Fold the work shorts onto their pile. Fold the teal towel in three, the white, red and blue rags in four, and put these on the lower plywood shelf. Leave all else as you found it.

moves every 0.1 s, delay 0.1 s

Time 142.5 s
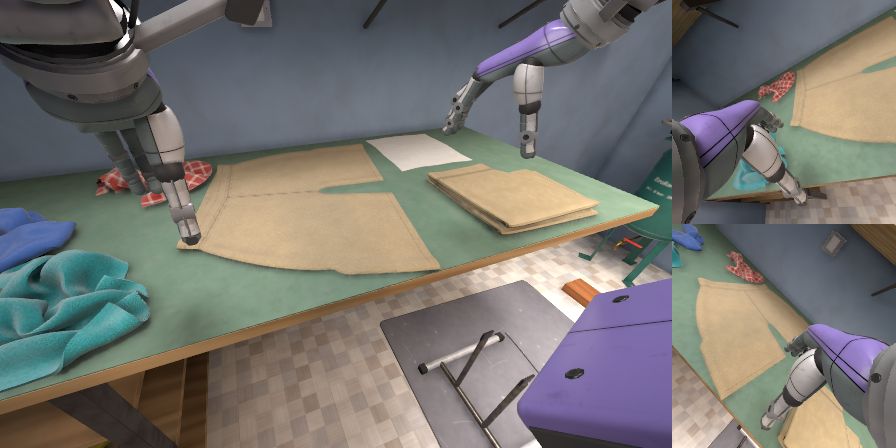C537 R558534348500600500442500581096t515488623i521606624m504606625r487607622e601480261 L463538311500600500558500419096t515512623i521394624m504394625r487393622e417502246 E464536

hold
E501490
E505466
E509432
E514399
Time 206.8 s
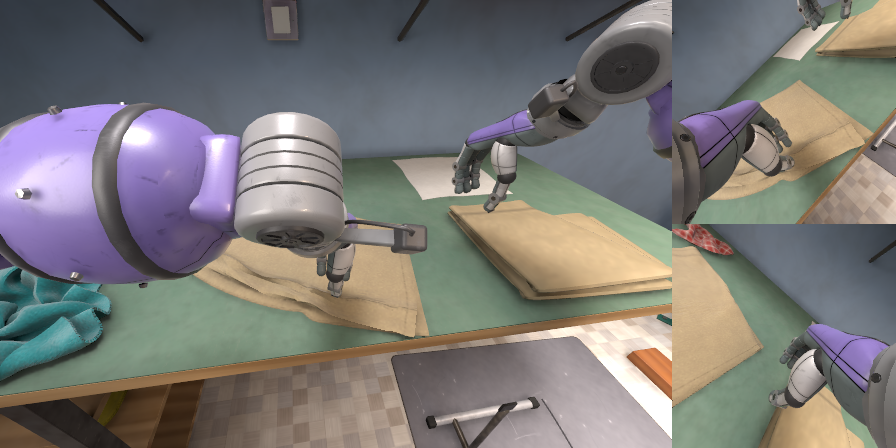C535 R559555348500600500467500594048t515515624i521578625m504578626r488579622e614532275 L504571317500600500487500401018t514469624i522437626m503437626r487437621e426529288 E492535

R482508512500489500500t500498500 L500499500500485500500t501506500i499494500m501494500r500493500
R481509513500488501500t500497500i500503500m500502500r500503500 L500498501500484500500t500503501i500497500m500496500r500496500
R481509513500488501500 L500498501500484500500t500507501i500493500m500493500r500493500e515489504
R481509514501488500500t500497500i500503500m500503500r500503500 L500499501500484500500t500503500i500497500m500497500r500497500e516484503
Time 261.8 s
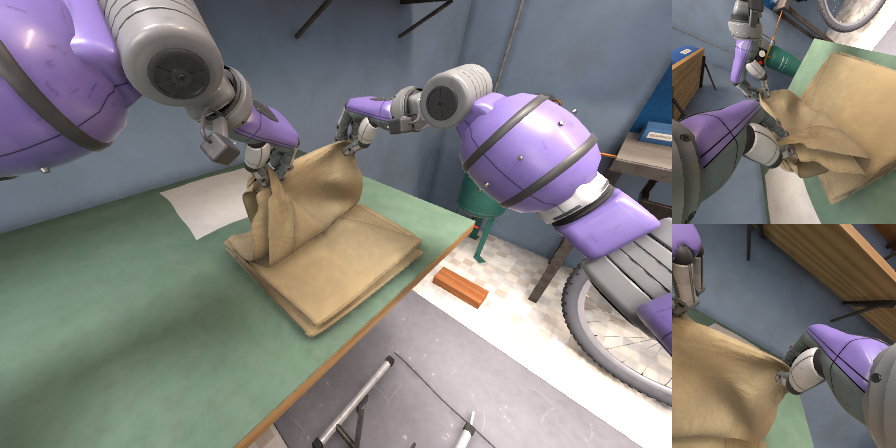C535 R510548381466586537447450568001t517544622i520561626m505559626r488553622e584551298 L476548348467587537426500432000t520454622i524439627m504447625r487449622e411519278 E492535

R507509492 L507509493
R507508493 L507508493
R506508493 L506507493
R506507494 L506506493
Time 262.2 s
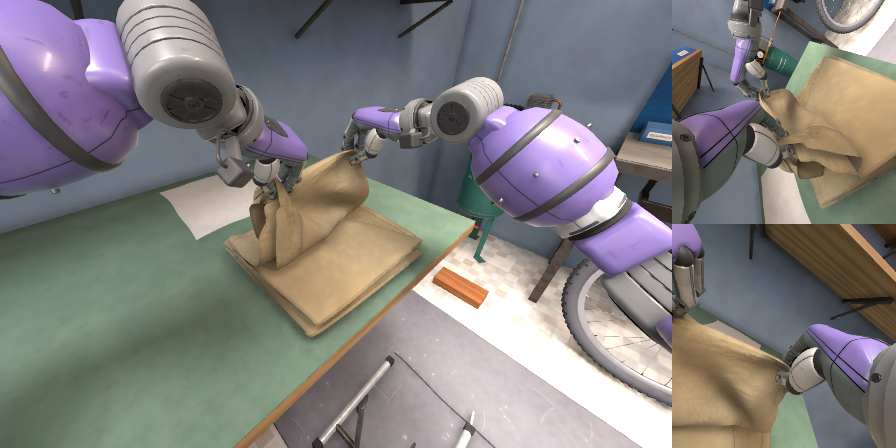C535 R513551377466586537447450568001t517544622i520561626m505559626r488553622e588554295 L479551345467587537426500432000t520454622i524439627m504447625r487449622e411521279 E492535

R505506494 L506506494
R504504497499500500500
L501501499
R500500500
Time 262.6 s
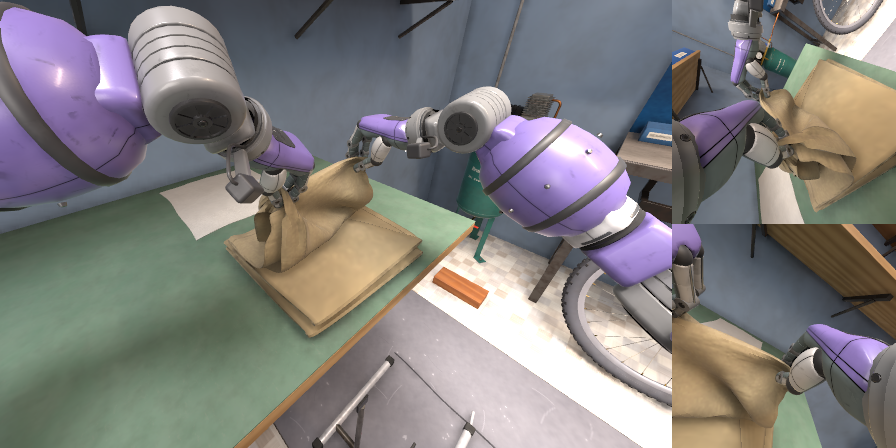C535 R515553375466587536447450568001t517544622i520561626m505559626r488553622e591555293 L481553343467587537426500432000t520454622i524439627m504447625r487449622e411522279 E492535

hold
hold
L500500500
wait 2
R503502497 L503503497
R505505495 L505505494500499501500e502497501
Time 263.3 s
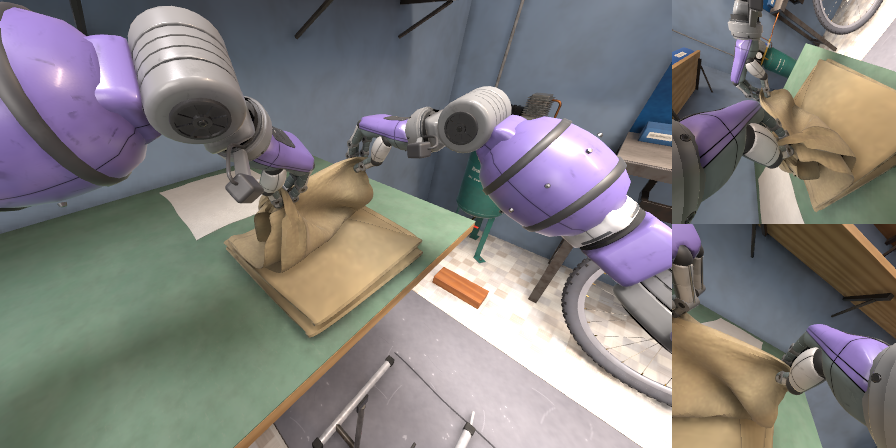C535 R515554375466587536446450568001t517544622i520561626m505559626r488553622e592555292 L482554342467587537426500432000t520454622i524439627m504447625r487449622e412522279 E492535

R507507494 L507507493
R508507493 L507507493500500500500
R508507493e511501491 L507508492
R508509493e511501491 L507508492
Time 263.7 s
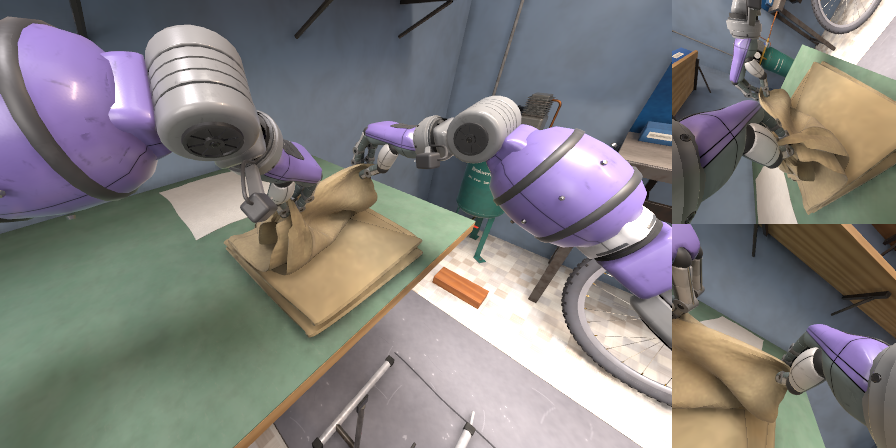C535 R518557372466587536447450568001t517544622i520561626m505559626r488553622e596557289 L484557339466587537427500432000t520454622i524439627m504446625r487449622e413522280 E492535

R508509492e512502490 L509508491
R509510491 L509509491
R510510491 L510510490
R510510490 L510511489
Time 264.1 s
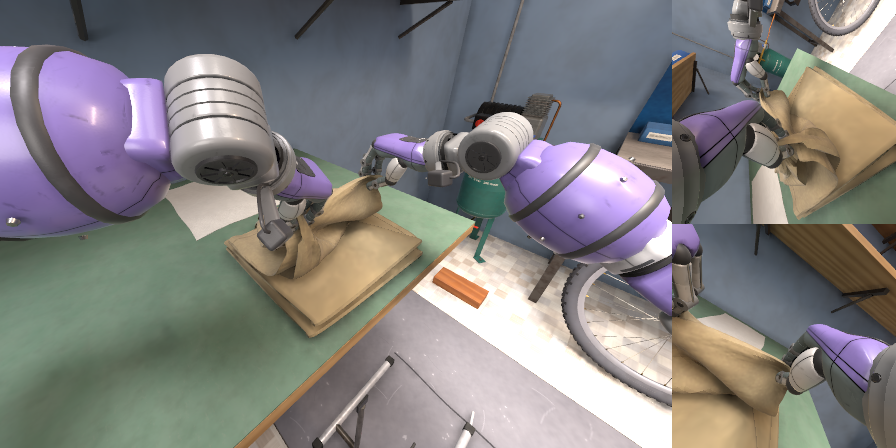C535 R522561369466587536446450568001t517544622i520561626m505559626r488553622e599558286 L488560336466587537427500432000t520454622i524439627m504446625r487449622e414523281 E492535

R510511490 L510511489
R510511489 L510511489
R511510489 L510511489499500500500
R511511489499500499500 L510510489
